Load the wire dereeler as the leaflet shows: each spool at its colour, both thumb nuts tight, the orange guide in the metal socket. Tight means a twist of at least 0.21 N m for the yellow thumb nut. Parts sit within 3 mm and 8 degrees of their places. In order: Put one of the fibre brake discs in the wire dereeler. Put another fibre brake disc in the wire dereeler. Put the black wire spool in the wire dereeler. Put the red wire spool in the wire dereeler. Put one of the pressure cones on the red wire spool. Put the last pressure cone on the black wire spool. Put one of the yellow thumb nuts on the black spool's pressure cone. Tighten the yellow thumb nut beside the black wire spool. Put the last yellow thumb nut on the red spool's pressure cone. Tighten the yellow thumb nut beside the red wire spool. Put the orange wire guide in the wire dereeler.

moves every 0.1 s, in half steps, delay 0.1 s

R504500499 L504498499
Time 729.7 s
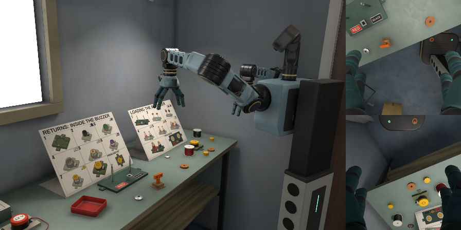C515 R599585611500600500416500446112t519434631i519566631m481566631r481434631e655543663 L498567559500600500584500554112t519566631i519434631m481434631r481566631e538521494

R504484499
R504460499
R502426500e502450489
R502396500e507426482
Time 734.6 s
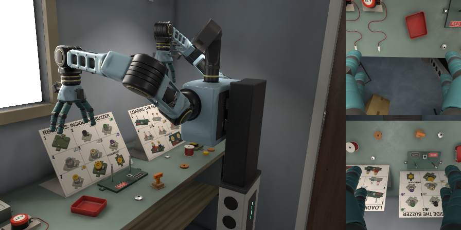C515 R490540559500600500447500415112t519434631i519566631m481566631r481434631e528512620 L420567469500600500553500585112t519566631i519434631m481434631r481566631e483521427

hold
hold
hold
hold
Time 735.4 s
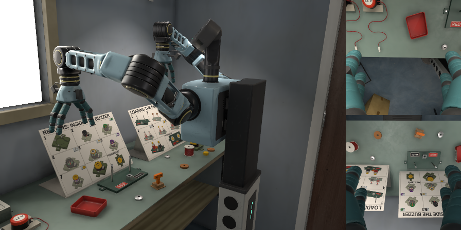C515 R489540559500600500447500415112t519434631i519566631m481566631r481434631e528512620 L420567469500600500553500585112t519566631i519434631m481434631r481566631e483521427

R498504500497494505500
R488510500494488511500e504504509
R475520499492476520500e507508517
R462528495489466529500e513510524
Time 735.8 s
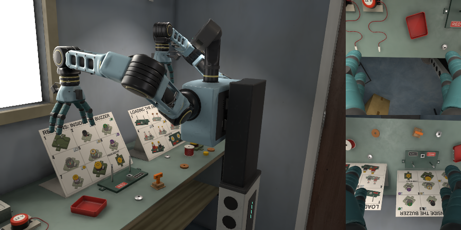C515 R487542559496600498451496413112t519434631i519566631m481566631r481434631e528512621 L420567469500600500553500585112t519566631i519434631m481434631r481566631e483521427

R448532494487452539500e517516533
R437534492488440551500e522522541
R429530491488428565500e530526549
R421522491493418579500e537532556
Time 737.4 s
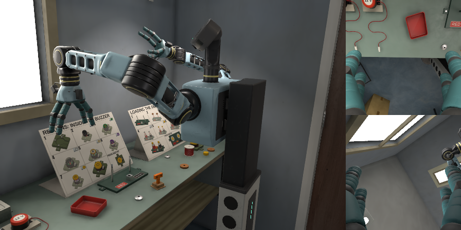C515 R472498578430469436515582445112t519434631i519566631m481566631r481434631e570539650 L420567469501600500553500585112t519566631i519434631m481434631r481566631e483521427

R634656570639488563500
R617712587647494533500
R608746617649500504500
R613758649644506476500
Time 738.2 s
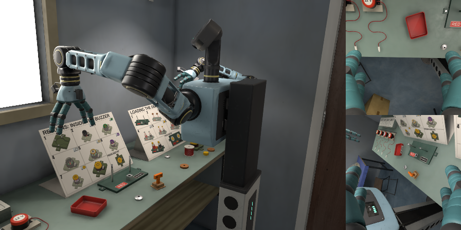C515 R515564618446567450508563577112t519434631i519566631m481566631r481434631e615554632 L420567469501600500553500585112t519566631i519434631m481434631r481566631e483521427

R698620657577532412500e564492429
R695584631561532417500e551496437
R681554601548532423500e542492443
R657532575536528436500e530492453
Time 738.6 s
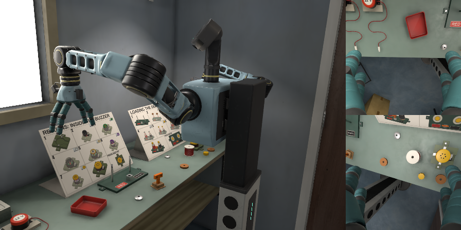C515 R545581641476596486540523589112t519434631i519566631m481566631r481434631e625554621 L420567469500600500553500585112t519566631i519434631m481434631r481566631e483521427

R626518551527522448500e523492463
R590508531519516462500e514496477
R554502518
R526500509506506487500
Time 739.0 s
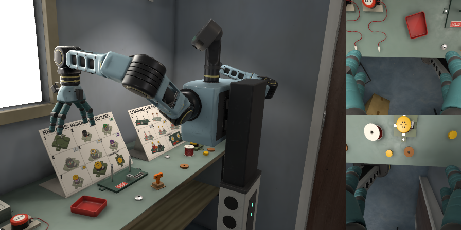C515 R562584648497600499552502585112t519434631i519566631m481566631r481434631e628553616 L420567469500600500553500585112t519566631i519434631m481434631r481566631e483521427

hold
R504500501
hold
hold
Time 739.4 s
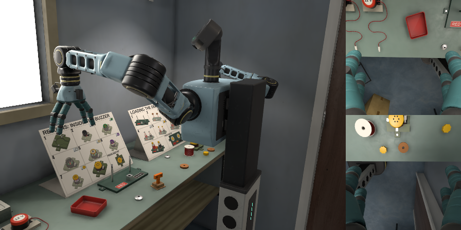C515 R563584648500600500553500585112t519434631i519566631m481566631r481434631e628553616 L420567469500600500553500585112t519566631i519434631m481434631r481566631e483521427

hold
hold
R500500498
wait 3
R500512498t500507500i500493500m500493500r500507500e506490491
R500526500t500512500i500488500m500488500r500512500e509480484
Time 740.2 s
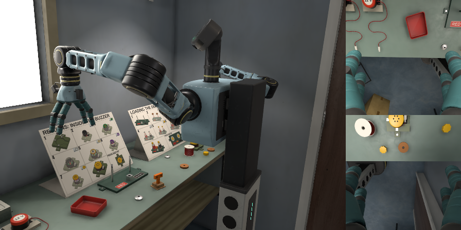C515 R563584648500600500553500585112t519434631i519566631m481566631r481434631e628553616 L420567469500600500553500585112t519566631i519434631m481434631r481566631e483521427

R502542500t500512500i500488500m500488500r500512500
R502554500t500511500i500489500m500489500r500511500
R502566498t500511500i500489500m500489500r500511500
R502576498t500511500i500489500m500489500r500511500
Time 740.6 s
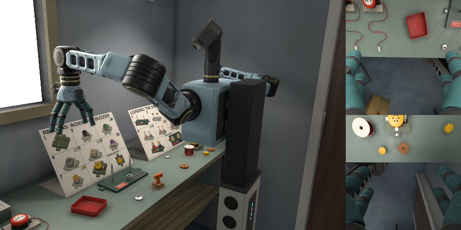C515 R563590648500600500553500585088t519449631i519552631m481552631r481448631e629550613 L420567469500600500553500585112t519566631i519434631m481434631r481566631e483521427

R502584498t500511500i500489500m500489500r500511500
R502588500t500511500i500489500m500489500r500511500
R502590500t500510500i500489500m500489500r500511500e503500495
R500590500t500505500i500491500m500491500r500509500e500502502
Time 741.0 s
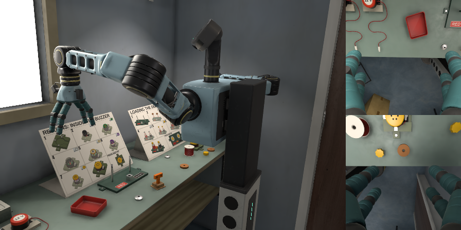C515 R563604648501600499553500585061t519462631i519540632m481540632r481460631e630549612 L420567469500600500553500585112t519566631i519434631m481434631r481566631e483521427

R500590498t500504500i500496500m500496500r500505500e497502507
R500590498i500498499m500498499r500502499e496498511
R502590498t500507499i500492499m500492499r500508499e494502513
R502588500t500503499i500495499m500495499r500505499
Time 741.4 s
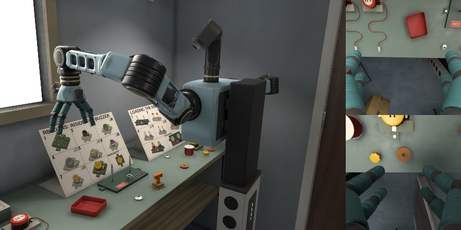C515 R563618648501600499553500585050t519468631i519534631m481534631r481467631e629549614 L420567469500600500553500585112t519566631i519434631m481434631r481566631e483521427

R502588500t500499500i500499500m500499500r500501500
R502584500
R502576500
R502568498r500498500
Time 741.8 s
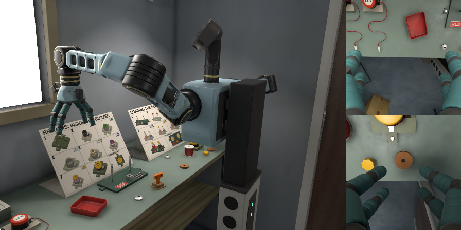C515 R563632648501600499553500585047t519468631i519531631m481531631r481469631e626549618 L420567469500600500553500585112t519566631i519434631m481434631r481566631e483521427

R502556498i500501500m500501500
R502544498
R502528500
hold
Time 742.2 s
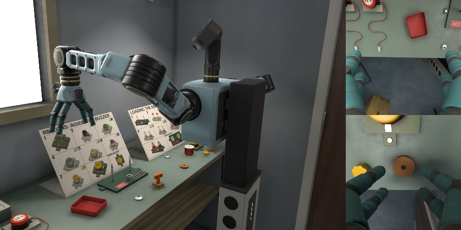C515 R563640648501600500553500585048t519468631i519532631m481532631r481468631e625550621 L420567469500600500553500585112t519566631i519434631m481434631r481566631e483521427

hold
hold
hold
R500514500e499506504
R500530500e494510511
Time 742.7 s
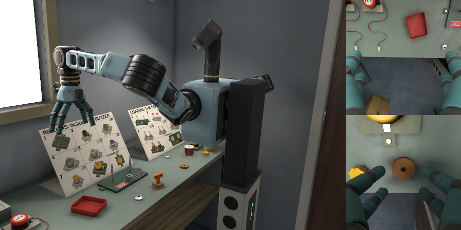C515 R563642648500600500553500585048t519468631i519532631m481532631r481468631e624550622 L420567469500600500553500585112t519566631i519434631m481434631r481566631e483521427

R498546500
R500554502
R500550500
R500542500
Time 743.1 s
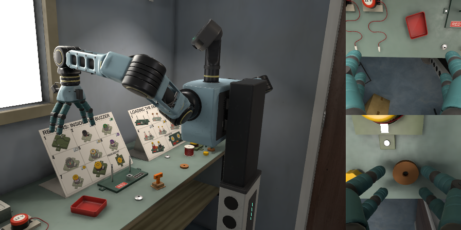C515 R563648648500600500553500585048t519468631i519532631m481532631r481468631e621552626 L420567469500600500553500585112t519566631i519434631m481434631r481566631e483521427

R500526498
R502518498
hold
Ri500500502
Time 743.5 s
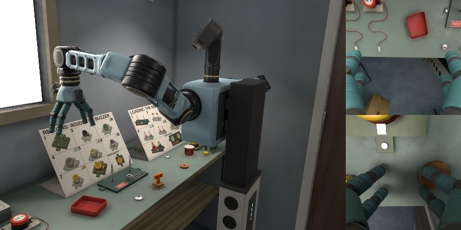C515 R562651648500600502553498585049t519468631i519533630m481532631r481468631e620552627 L420567468500600500553500585112t519566631i519434631m481434631r481566631e483521427

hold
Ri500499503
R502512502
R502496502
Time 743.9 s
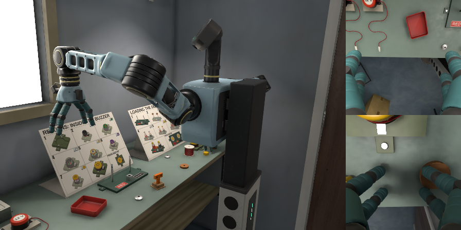C515 R562651648500600503553497585048t519468631i519532630m481532631r481468631e621552627 L420567468500600500553500585112t519566631i519434631m481434631r481566631e483521427

R503478504494498501500
R507454513494486501500i500499502e521492473
R511434524496472501500i500500501e526488466
R518430539498450500500i500500499e519492472
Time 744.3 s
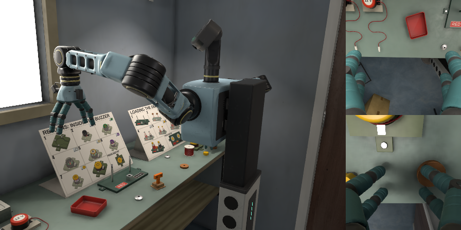C515 R563646650500600501549500587048t519468631i519532632m481532631r481468631e623551624 L420567469500600500553500585112t519566631i519434631m481434631r481566631e483521427

R522444553498434500500e511490484
R520474553500428500500e502496498
R519502543500432500500e492498510
R511514526500452500500e494504509
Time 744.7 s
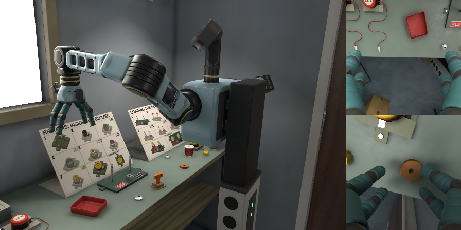C515 R566640658500600500516500599048t519468631i519532631m481532631r481468631e624550622 L420567469500600500553500585112t519566631i519434631m481434631r481566631e483521427

Re495500507
hold
hold
hold
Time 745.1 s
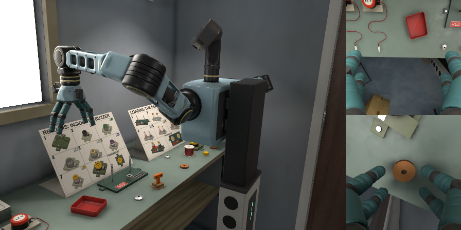C515 R567641659500600500504500600048t519468631i519532631m481532631r481468631e623550623 L420567469500600500553500585112t519566631i519434631m481434631r481566631e483521427

hold
R504514501
R508528500
R508546500
R506554499
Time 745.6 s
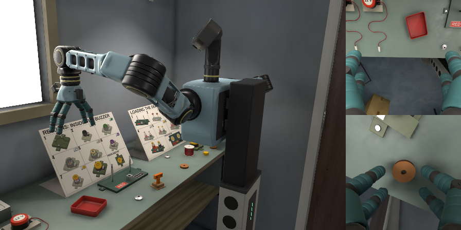C515 R567644659500600500504500600048t519468631i519532631m481532631r481468631e622550624 L420567469500600500553500585112t519566631i519434631m481434631r481566631e483521427

R504552499
R502544500
R502528500
hold
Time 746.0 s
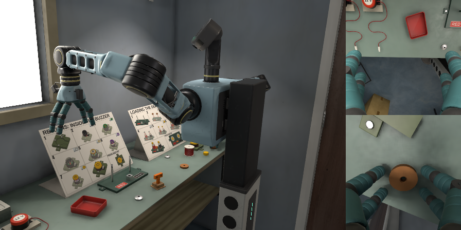C515 R568652659500600500504500600048t519468631i519532631m481532631r481468631e620551628 L420567469500600500553500585112t519566631i519434631m481434631r481566631e483521427

hold
hold
hold
Rt500512500i500488500m500488500r500512500
hold
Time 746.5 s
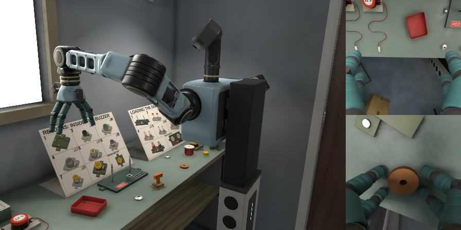C515 R568653659500600500504500600048t519468631i519532631m481532631r481468631e620551628 L420567469500600500553500585112t519566631i519434631m481434631r481566631e483521427

Rt500512500i500488500m500488500r500512500
Rt500504499i500494499m500495499r500505499
Rt500507497i500488496m500489496r500511496
Rt500511495i500481493m500481493r500518493
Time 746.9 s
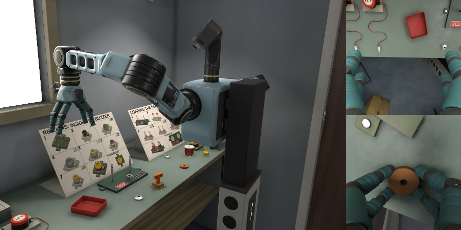C515 R568653659500600500504500600029t519478631i519523632m481523631r481477631e620551628 L420567469500600500553500585112t519566631i519434631m481434631r481566631e483521427

R500490498500496500500t500512496i500480493m500481493r500519493
R497468496500488500500i500481493e515498483
R486442489500480500500e520494476
R468418472500470500500e519492474
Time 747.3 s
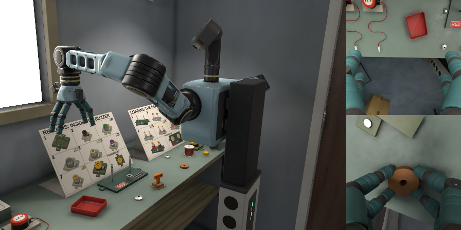C515 R568651659500600500501500600025t519480630i519521631m481521631r481479630e621551626 L420567469500600500553500585112t519566631i519434631m481434631r481566631e483521427

R446412451500464500500e511494484
R422418432500458500500e500498500
R404434417500456500500e480504524
R392450407500456500500e460510546
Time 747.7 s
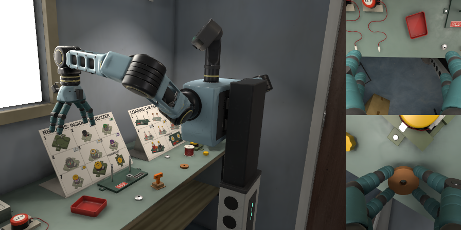C515 R559638652500600500482500598025t519480630i519521631m481521631r481479630e622550625 L420567469500600500553500585112t519566631i519434631m481434631r481566631e483521427

R387462402500456500500e441518564
R385472400498456500500e425526574
R384476398498456500500
R384478398498456500500
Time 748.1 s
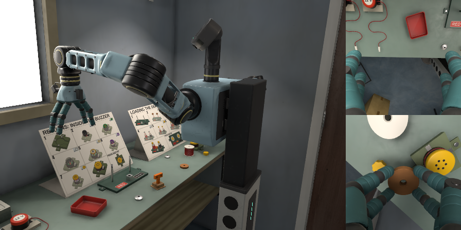C515 R542632637500600501460500591025t519480630i519521631m481521631r481479630e612553635 L420567469500600500553500585112t519566631i519434631m481434631r481566631e483521427

R384478398498456500500
R384478398500456500500
R384480398500456502500
R384480398500458502500
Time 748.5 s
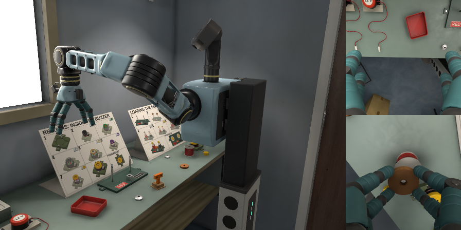C515 R523629622501600500439500579025t519480630i519521631m481521631r481479630e590558648 L420567469500600500553500585112t519566631i519434631m481434631r481566631e483521427

R384480396498458502500e320516529
R384480396498456500500
R386480396498456500500
R386480398498456502500
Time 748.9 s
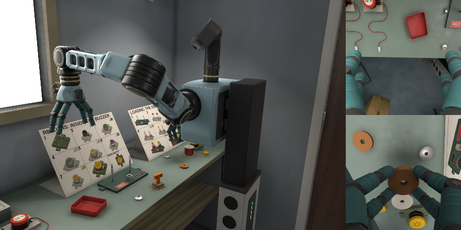C515 R505626606501600501423500563025t519480630i519521631m481521631r481479630e561561651 L420567469500600500553500585112t519566631i519434631m481434631r481566631e483521427

R384478398498456502500
R384478398498456502500
R384478398498456502500
R384480398498456502500
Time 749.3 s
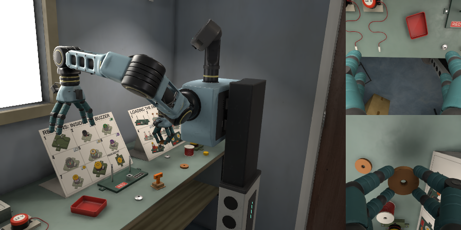C515 R487623591501600501410501543025t519480630i519521631m481521631r481479630e536561644 L420567469500600500553500585112t519566631i519434631m481434631r481566631e483521427

R385480400498456502500
R385482400498456502500
R387488402498458502500
R390498405499458504500
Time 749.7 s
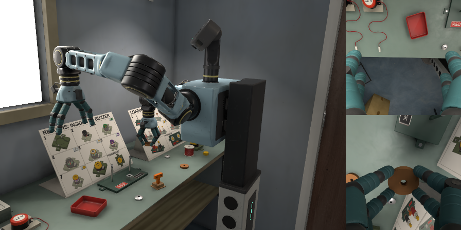C515 R468620575502600501402501521025t519480630i519521631m481521631r481479630e517561629 L420567469500600500553500585112t519566631i519434631m481434631r481566631e483521427

R405514419499458504500
R427530439499456504500
R454536462498462502500
hold
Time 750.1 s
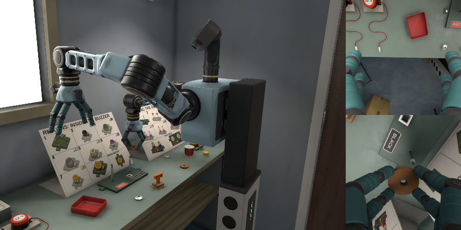C515 R454622562501600500400501498025t519480630i519521631m481521631r481479630e507562615 L419567468500600500553500585112t519566631i519434631m481434631r481566631e483521427

hold
hold
hold
R502500502500500502500
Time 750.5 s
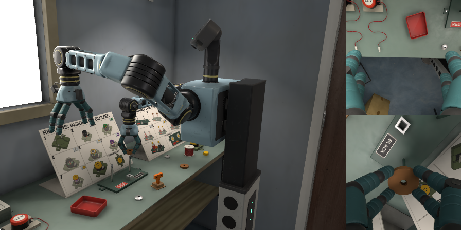C515 R452624561501600500400501491025t519480630i519521631m481521631r481479630e507563614 L420567469500600500553500585112t519566631i519434631m481434631r481566631e483521427

hold
R502506502t499509497i501481493m501482493r501518494
R502518502
R502526502
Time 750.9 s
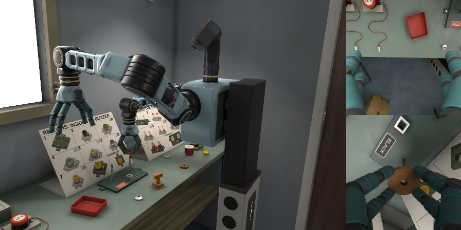C515 R452625561500600500400500490025t519480630i519521631m481521630r481479630e507563614 L420567469500600500553500585112t519566631i519434631m481434631r481566631e483521427

R502530500
R502530500
R504534499
R504546499
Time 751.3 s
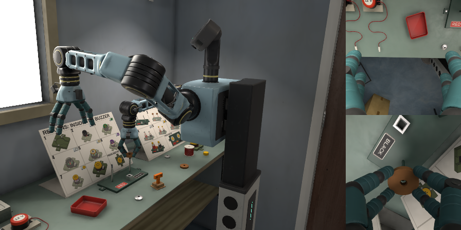C515 R452630561500600500400500491025t519480630i519521631m481521630r481478630e507565613 L420567469500600500553500585112t519566631i519434631m481434631r481566631e483521427

R504564501
R502578502
R502584502
R502578502
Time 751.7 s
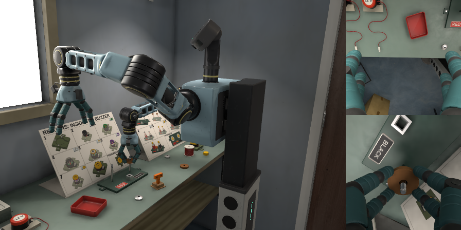C515 R452640561501600500400501491025t519480630i519521631m481521630r481478630e507570611 L420567469500600500553500585112t519566631i519434631m481434631r481566631e483521427

R504564499
R504546501
hold
hold
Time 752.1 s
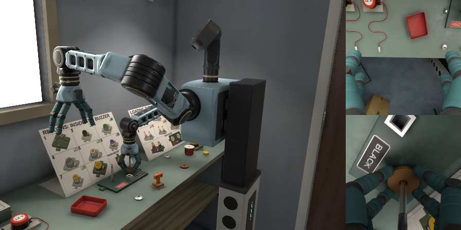C515 R452650561500600500400501491025t519480630i519521631m481521630r481478630e507574609 L420567469500600500553500585112t519566631i519434631m481434631r481566631e483521427

hold
hold
L504500499500498500500
L506504499500492500500
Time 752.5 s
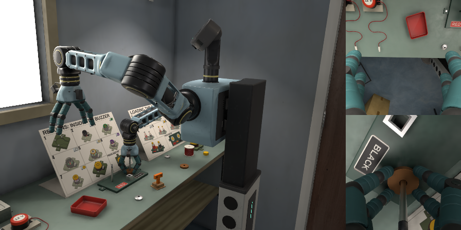C515 R452650561500600500400500491025t519479630i519521631m481521630r481478631e507574610 L420567469500600500553500585112t519566631i519434631m481434631r481566631e483521427

L509512494502480500500e502512491
L515522491502464498500e503524485
L518536488503446495500e504538479
L524548489503428493500e502548477
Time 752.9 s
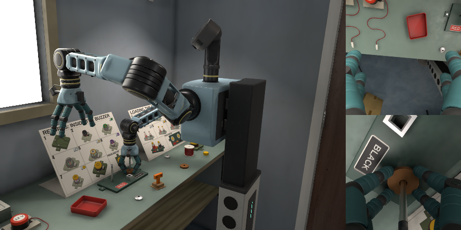C515 R452650561500600500400500491025t519479630i519521631m481521630r481478631e507574610 L421570467501600501539499592112t519566631i519434631m481434631r481566631e484524425

L528560497502414491500e501560473
L532568506500404490500e497568474
L534574520500398490500e491574477
Ri501482493m501482493r501519493 L537576534498394488500e486580480
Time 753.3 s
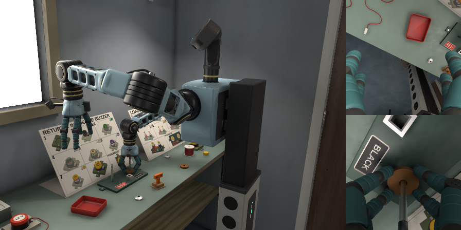C515 R452650561500600500400500491025t519479630i519521631m481521630r481478631e507574610 L425581467505600504492497600112t519566631i519434631m481434631r481566631e485533421

L538572548496392489500e475580488
L538566560494392491500e469578496
L538558568493396493500e465572501
L536550572491402498500e461562508
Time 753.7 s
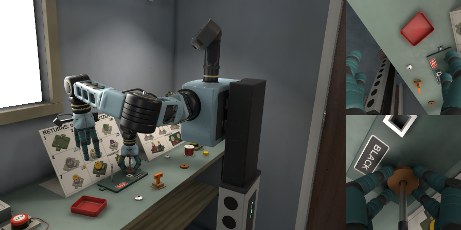C515 R452650561500600500400500491025t519479630i519521630m481521630r481478630e507574610 L430590474507600505444500583112t519566631i519434631m481434631r481566631e482543419

L533540573490408500500e457550510
L531530567491416504500e456540515
L528522560491426506500e460530516
L524514550493436507500e464522515
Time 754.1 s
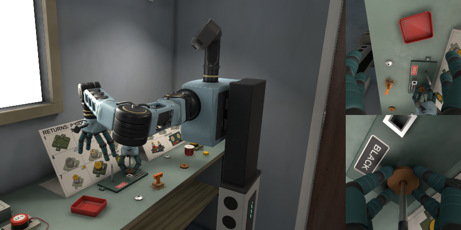C515 R452650561500600500400500491025t519479630i519521630m481521630r481478630e507574610 L435597486504600502410503543112t519566631i519434631m481434631r481566631e475553421

Re499504496 L520510541493448507500e470516516
L516506530495460507500e478510512
L512502520497474505500
hold
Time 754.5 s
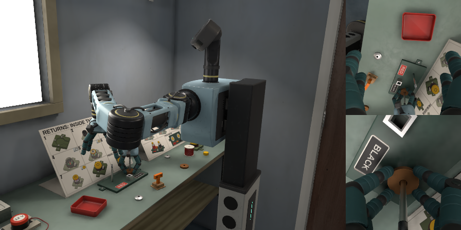C515 R452650561500600500400500491025t519479630i519521630m481521630r481478630e507575610 L438599491501600500402501521112t519566631i519434631m481434631r481566631e471554423

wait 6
L504498501
hold
Rt500509498i501482494m501482494r501519493
Ri501482494m501482494r501519493
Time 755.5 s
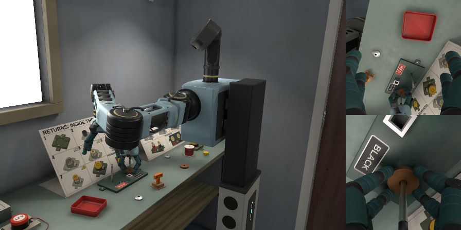C515 R452650561500600500400500491025t519479630i519521630m481520630r481478630e507575610 L438599491500600500401500517112t519566631i519434631m481434631r481566631e470555423

Ri501482494m501482494r501519493
Ri501482494m501482494r501519493
Ri501482493m501482493r501519492
Rt499507498i501486495m501487495r501514495 Lt500494500i500506500m500506500r500494500
Rt500502500i500495499m500495499r500505499 Lt500488500i500512500m500512500r500488500
R502500500t500499500i500501500m500501500r500499500 L503500506t500488500i500512500m500512500r500488500
R502498500t500497500i500503500m500503500r500497500 L507508523t500489500i500511500m500511500r500489500
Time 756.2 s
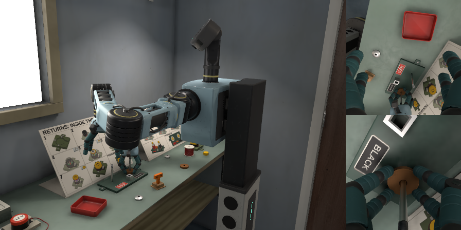C515 R452650561500600500400500491026t519479631i519522631m481521631r481478631e507575610 L438599491500600500401500517100t519558631i519441631m481441631r481559631e470555423

R502494500t500495500i500505500m500505500r500495500 L511520547t500489500i500511500m500511500r500489500
R502474502t500493500i500507500m500507500r500494500 L517534576t500489500i500511500m500511500r500489500
R502448502t500494500m500506500 L524544601t500489500i500511500m500511500r500489500
R502412502i500503500m500504500r500498500 L533552618t500489500i500511500m500511500r500489500
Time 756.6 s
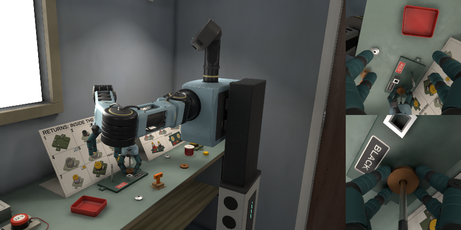C515 R452648561500600500400500491038t519473631i519527631m481527631r481472631e507573610 L439602499500600499401500517075t519544631i519454631m481454631r481546631e462553429

R505384503t500494500i500506500m500506500r500494500 L540558625t500489500i500511500m500511500r500489500
R516370517500502500500t500490500i500510500m500510500r500490500 L551562625t500496500i500510500m500510500r500490500
R531370535500506500500 L559564623t500496500i500505500m500505500r500495500
R555392563500508500500 L568564621e424506621
